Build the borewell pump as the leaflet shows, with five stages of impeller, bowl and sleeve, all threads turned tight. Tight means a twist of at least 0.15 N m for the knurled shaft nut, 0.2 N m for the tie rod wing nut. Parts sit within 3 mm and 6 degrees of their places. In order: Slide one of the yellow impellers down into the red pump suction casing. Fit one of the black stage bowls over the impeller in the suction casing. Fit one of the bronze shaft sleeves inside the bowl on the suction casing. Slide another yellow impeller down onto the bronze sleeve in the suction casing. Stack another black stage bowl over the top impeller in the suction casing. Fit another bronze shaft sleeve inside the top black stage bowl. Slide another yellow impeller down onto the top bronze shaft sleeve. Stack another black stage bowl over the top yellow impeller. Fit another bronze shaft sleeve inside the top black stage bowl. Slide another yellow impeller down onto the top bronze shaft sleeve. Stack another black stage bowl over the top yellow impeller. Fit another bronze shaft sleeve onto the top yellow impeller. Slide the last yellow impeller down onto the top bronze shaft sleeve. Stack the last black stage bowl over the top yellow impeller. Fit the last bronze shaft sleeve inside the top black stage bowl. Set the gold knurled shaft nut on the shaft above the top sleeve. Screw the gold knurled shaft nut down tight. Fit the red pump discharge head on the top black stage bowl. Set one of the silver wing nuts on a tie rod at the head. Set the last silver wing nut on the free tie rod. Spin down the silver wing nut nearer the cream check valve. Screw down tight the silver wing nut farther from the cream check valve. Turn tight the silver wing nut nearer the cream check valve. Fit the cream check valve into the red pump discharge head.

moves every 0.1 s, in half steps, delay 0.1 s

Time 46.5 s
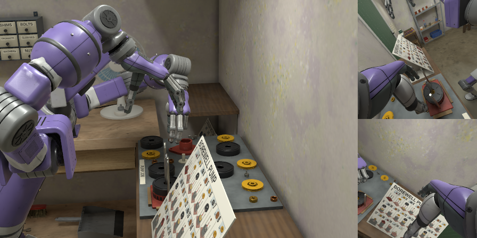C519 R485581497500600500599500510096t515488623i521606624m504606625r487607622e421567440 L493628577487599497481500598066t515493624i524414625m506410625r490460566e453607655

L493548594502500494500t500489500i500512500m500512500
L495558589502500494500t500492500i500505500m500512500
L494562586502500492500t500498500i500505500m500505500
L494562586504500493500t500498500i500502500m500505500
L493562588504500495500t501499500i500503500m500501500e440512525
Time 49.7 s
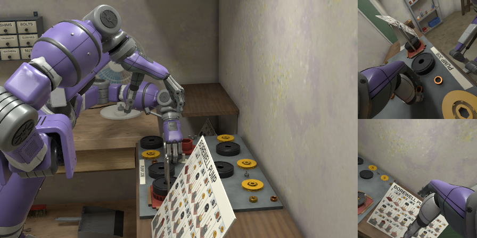C519 R485581497500600500599500510096t515488623i521606624m504606625r487607622e421567439 L490672626501600500480500598018t515469624i524436625m506435625r490460566e419620674

Lt500501500i500499500m500504500r501500500
Lt500496499i499502499m500501499
L500502500t501490497i499505498m500502498r500500498
L500498500t501488497m500503498r500500497
L500484500r500500497
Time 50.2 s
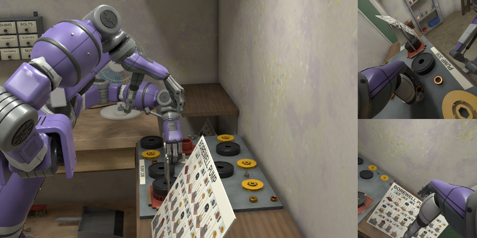C519 R485581497500600500599500510096t515488623i521606624m504606625r487607622e421567439 L490672626501600500480500598015t515469624i524438625m506438625r490460566e419620674

L501466498t501491498r500500497
L499438491i499506499r500500497
L499414483500498500500t501491497r500500497
L499412462500488500500t501490497i499507498m500505498r500500497
L500420441500480500500t501489497r500499497e513476498
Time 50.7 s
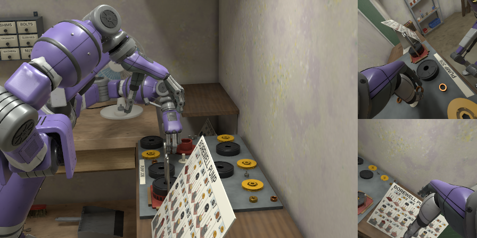C519 R485581497500600500599500510096t515488623i521606624m504606625r487607622e421567440 L490660625501600500479500598014t515468624i524438626m506438625r490460561e419618674

L499426429500476500500t501488497
L497430424500476500500t502487496m500505498r500499498
L496436419499476502500t502486496i498507498m500506498r500499498
L498440413498474499500
L499452410498472499500r500499499
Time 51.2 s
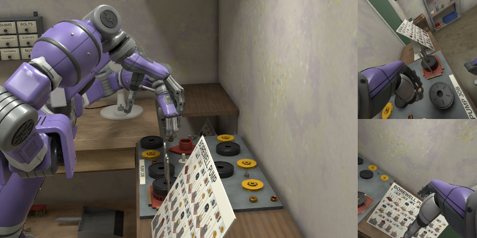C519 R485581497500600500599500510096t515488623i521606624m504606625r487607622e421567440 L489640605500600501459499591013t515468624i524439625m506439625r490459557e426612672

L499460403498472499500r500499499e561468471
L498472401498470499500t500494498i500504499m500503499r500499500e566464464
L497484396498468499500e574466452
L496494398497468501500t499509503i501496501m500496502r500503510e574466446
L498500405497472501500t500503501i500499500m500498501r500503509
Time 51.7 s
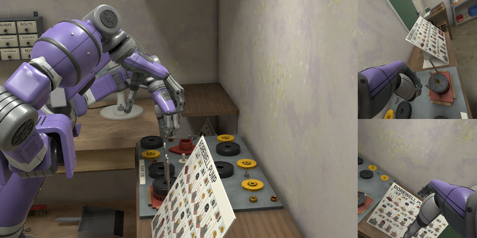C519 R485581497500600500599500510096t515488623i521606624m504606625r487607622e421567440 L488630579501600501436500577000t516456621i523445624m506445622r490457556e444604663

L497502428500478500500t499508503i501497501m500497502r500502508
L499502456500486500500r500500503
hold
L501500498
L499500502
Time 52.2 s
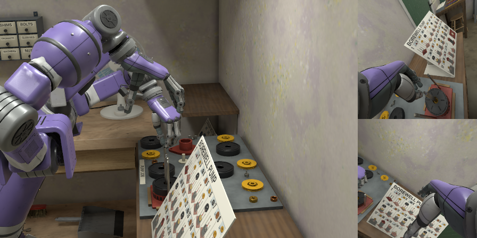C519 R485581497500600500599500510096t515488623i521606624m504606625r487607622e421567439 L488630563500600501424500565007t515464624i524442625m506442625r490460566e456598651

hold
L499496502t500504500i500496500m500496500
L500486506t500510500i500490500m500490500
L500480521500504500500t500511500i500489500m500489500
L498486546500514500500
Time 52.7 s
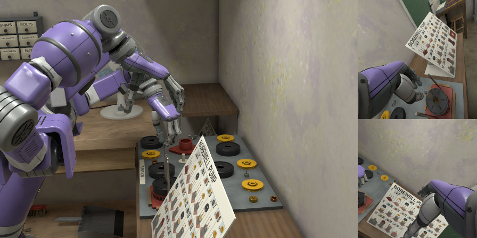C519 R485581497500600500599500510096t515488623i521606624m504606625r487607622e421567439 L488628564500600501424500565020t515471624i524436625m506435625r490460566e456598652

L496496572500524500500
L495506591500528500500
L494518601500530500500
L494538599499530502500
L496556587499526502500e427534538
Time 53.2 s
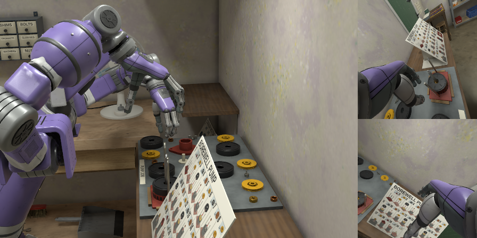C519 R485581497500600500599500510096t515488623i521606624m504606625r487607622e421567439 L487630586501600500441500581031t514476624i524430625m506430625r490460566e440605665

L497576577500522500500e432532529
L497586564500520500500e440528523
L496590553502518501500
L499586544502514501500
L500566525
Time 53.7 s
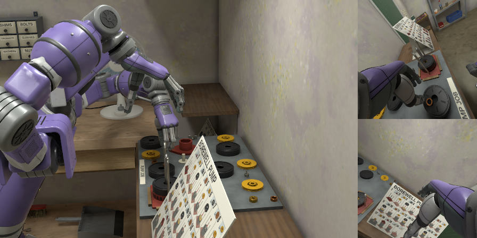C519 R485581497500600500599500510096t515488623i521606624m504606625r487607622e421567439 L486651604500600500458500591031t514476624i524430625m506430625r490460566e423614673

L499542510
L499520502501500498500
hold
hold
L500508500
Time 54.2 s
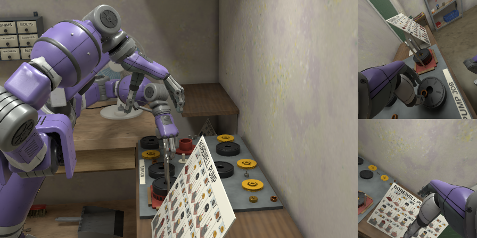C519 R485581497500600500599500510096t515488623i521606624m504606625r487607622e421567439 L486659606500600500459500591031t514476624i524430625m506430625r490460566e420617674

L501518498
L501524498
L501528498
L500528500
L500520500
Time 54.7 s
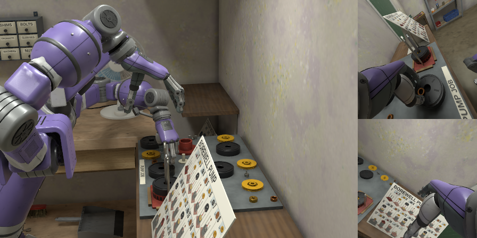C519 R485581497500600500599500510096t515488623i521606624m504606625r487607622e421567439 L486665606500600500459500591031t514476624i524430625m506430625r490460566e420618673

L499512502
L500504500
hold
Lt501496500i500502500m500502500
Lt501491500i500507500m500508500
Lt500489500i500511500m500511500
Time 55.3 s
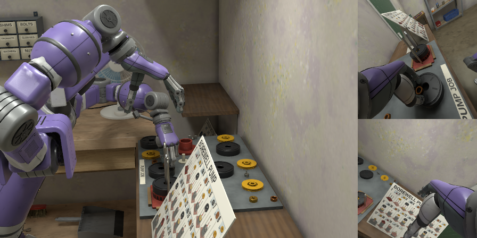C519 R485581497500600500599500510096t515488623i521606624m504606625r487607622e421567439 L486667606500600500459500591030t515476624i524431625m506430625r490460566e420619673

Lt500496499i500501500m500501500
Lt501491498i499503499m500502499r500499498
Lt501486495i499504498m500504497r500500497
L500498500i499506498m500507497r500500497
L500486500t501489497i499507498r500500497
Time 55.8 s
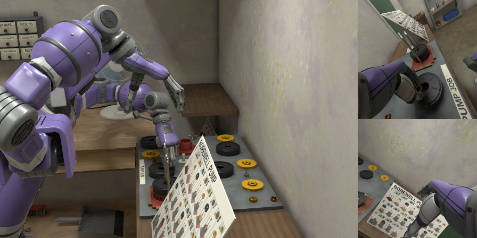C519 R485581497500600500599500510096t515488623i521606624m504606625r487607622e421567439 L486667606500600500459500591015t515466624i524436625m506436625r490459564e420619673

L500468500r500500497
L501442498r500500497
L500422492r500500497
L500410479500496500500e520474496
L502408467500488500500r500499497
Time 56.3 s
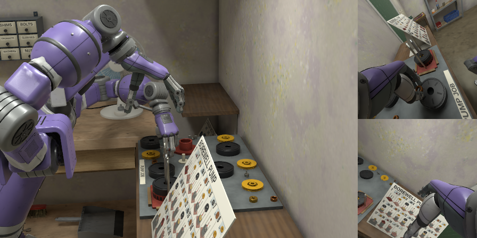C519 R485581497500600500599500510096t515488623i521606624m504606625r487607622e421567439 L486656605500600500459500591014t515466624i524437625m506437624r490460560e421616673

L501414456501484503500
L502420446499482502500
L505432432500480500500r500499499
L504448420500476500500e567462468
L505470409500474500500
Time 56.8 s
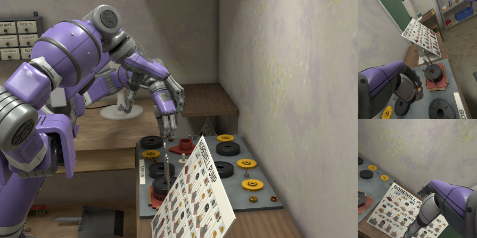C519 R485581497500600500599500510096t515488623i521606624m504606625r487607622e421567440 L486633592500600500446500584014t515466624i524437625m506437624r490458556e433609669

L505488403498472499500
L505500405498472499500
L504504413498474499500
L502504434500482500500
L501502458500488500500
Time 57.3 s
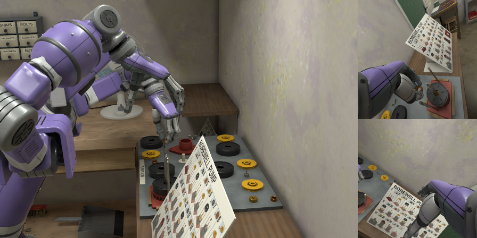C519 R485581497500600500599500510096t515488623i521606624m504606625r487607622e421567440 L488630568500600500427500569014t515466624i524437625m506437624r490458556e452601655

L502502482
hold
L500500500498500499500
hold
L500502500
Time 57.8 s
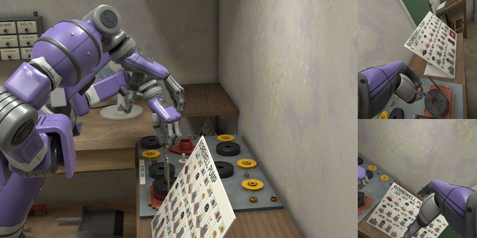C519 R485581497500600500599500510096t515488623i521606624m504606625r487607622e421567439 L488630562500600500424500565014t515466624i524437625m506437624r490458556e457599651

L499514502e497502503
L497526503e496508505
L497534503e496512505
L499538502
L499538502
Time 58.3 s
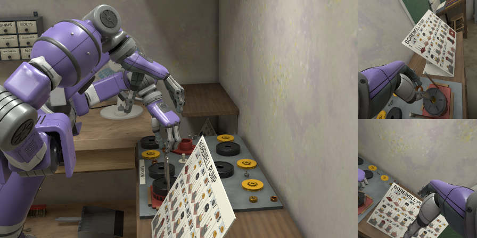C519 R485581497500600500599500510096t515488623i521606624m504606625r487607622e421567439 L487635562500600500424500565014t515466624i524437625m506437624r490458556e456601652

L500538500
L500554500
L500568500
L500570500
L499566502
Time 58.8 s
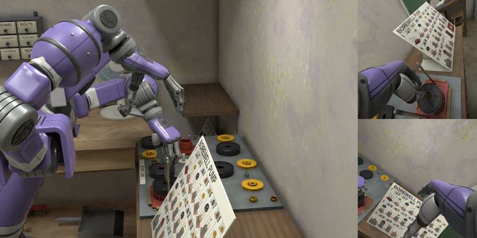C519 R485581497500600500599500510096t515488623i521606624m504606625r487607622e421567439 L488648562500600500424500565014t515466624i524437625m506437624r490458556e456608653

L499548502
L500530500e497510501
L500514500
Lt500491497i499504499m500504499r500499500
L500502500t500497499i500501500m500501500
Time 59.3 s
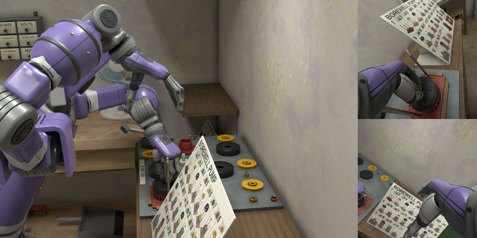C519 R485581497500600500599500510096t515488623i521606624m504606625r487607622e421566439 L488660563500600500424500565014t515466624i524437625m506437624r490458556e456614653

Lt500501500i500499500m500499500r500501500
Lt500501500i500499500r500501500
Lt500502500i500498500m500498500
L500502500500500500500t500502500i500498500m500498500
Lt500507500i500494500m500494500r500500502
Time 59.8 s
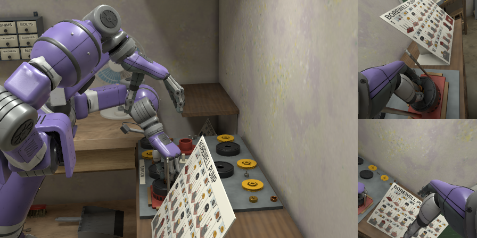C519 R485581497500600500599500510096t515488623i521606624m504606625r487607622e421567439 L488660563500600500424500565018t515469624i524435625m506435625r490458556e456614653

Lt500508500r500501505
Lr500502506
Lr500501506
Lr500500505
hold
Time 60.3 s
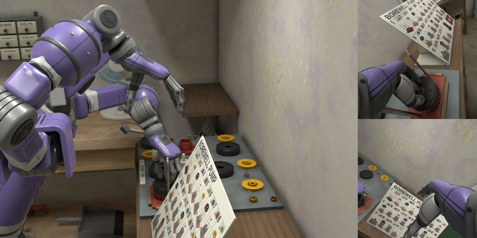C519 R485581497500600500599500510096t515488623i521606624m504606625r487607622e421566439 L488660562500600500424500565032t515477624i524429625m506429625r490460562e456614653

Lr500500502
hold
hold
L500484500t500507500i500494500m500494500
L500462500t500512500i500488500m500488500
L502432501t500516500i500484500m500484500
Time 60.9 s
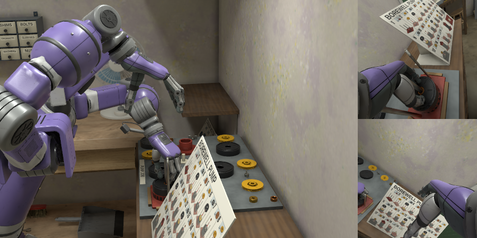C519 R485581497500600500599500510096t515488623i521606624m504606625r487607622e421567439 L487659563500600500424500565035t515478624i524428625m506428625r490460566e456614653

L502408501t500518500i500483500m500483500
L502396501
Re499500502 L508398502t500507500e499442491
L536418507
L568442511
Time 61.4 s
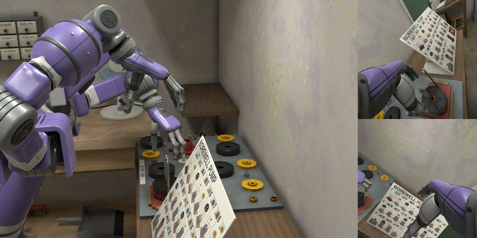C519 R485581497500600500599500510096t515488623i521606624m504606625r487607622e421567439 L488635563500600500424500565078t515500624i524407625m507407625r490460566e456601652

L591478516
L603504520500502500500
L603528520e520522483
L599544519e521522479
L595554517
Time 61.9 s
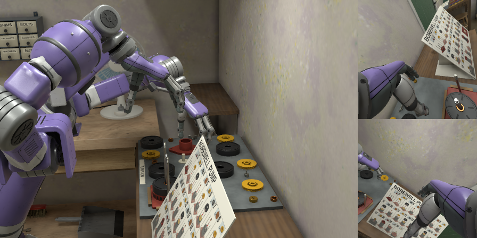C519 R485581497500600500599500510096t515488623i521606624m504606625r487607622e421567439 L511630567499600500425499566079t515500624i524407625m507407625r490460566e460602647

L591558516
L591562518501502498500
L589560517
L589560516
L589562516e525526453
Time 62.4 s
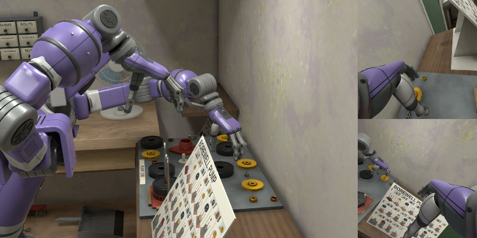C519 R485581497500600500599500510096t515488623i521606624m504606625r487607622e421567439 L537645572499600500425499566079t515500624i524407625m507407625r490460566e467610639

L581564515
L573566515
L546558506499502497500
L520544502
L506524502
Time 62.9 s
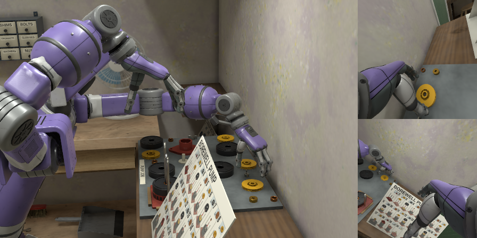C519 R485581497500600500599500510096t515488623i521606624m504606625r487607622e421567439 L556661575499600499426500567079t515500624i524407625m507407625r490460566e474618626

L500508500
hold
hold
L500510500
L501520498503498499500
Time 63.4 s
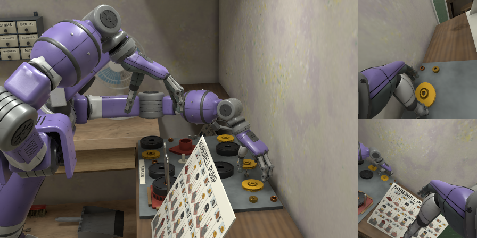C519 R485581497500600500599500510096t515488623i521606624m504606625r487607622e421567439 L557664575500600499426500567079t515500624i524407625m507407625r490460566e474620625

L501530498
L499534497
L500530500
L500520500
L500512500
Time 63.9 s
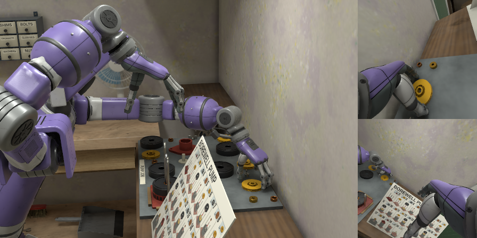C519 R485581497500600500599500510096t515488623i521606624m504606625r487607622e421567439 L557671575501600501425500566079t515500624i524407625m507407625r490460566e474623625

hold
L500502500m500499501
Lt500497500i500503500m500503501
Lt500491500i500509500m500509500
Lt500496500i500502500m500502500
Lt501485500i499507500m500508499r500500498
Lt502472497i499513499m499514498r500500497
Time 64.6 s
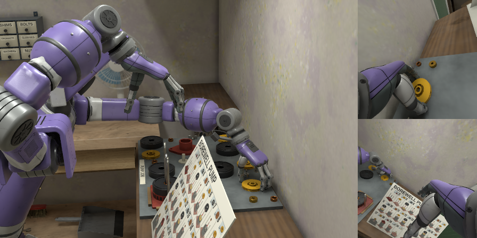C519 R485581497500600500599500510096t515488623i521606624m504606625r487607622e421567439 L557673575501600500425501566068t515495624i524412625m507411625r490460566e474624625

Lt503462494i499519499m499520497
L500500500i499518499m500517498r500500497
L501486498t502462492i498520498m500518497r500500497
L496466499
L480440496500498500500t502464492r500500497e497464522
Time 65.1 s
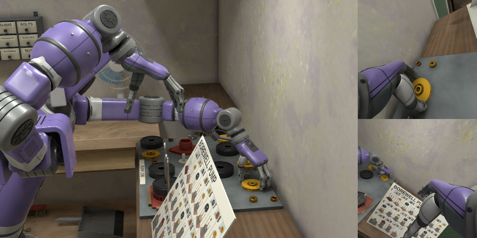C519 R485581497500600500599500510096t515488623i521606624m504606625r487607622e421567439 L557672575500600501425500566062t515491625i524414625m506414625r490460561e474624625

L463422492500494500500t502467494i499519498m500517497e487454540
L441424488500490500500t502470495i499516499m500515498r500499497e480454550
L423430484500486500500t501474496i499514499m500513498
L415436484499486502500t501478498i499512500m500511499r500499498
L415438484499486502500t501481498i499511500m500510499r500499499
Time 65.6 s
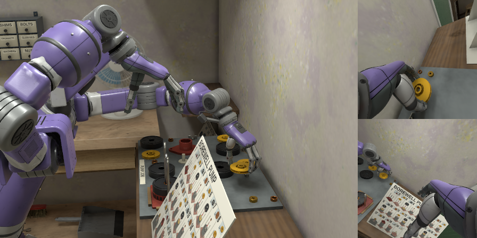C519 R485581497500600500599500510096t515488623i521606624m504606625r487607622e421567439 L545654573501600501421500561062t515492625i524414625m506414625r490459557e469613636

L415438484499486502500t501482499i499510500m500509499r500499499
L413438483499484502500t501479498i499511499m500510498r500499499
L413444483499482502500t502473497i499514499m500513498e481462519
L407450481500482500500t502465494i498518498m500516497e480458517
L402460480500484500500m500516497e484462510
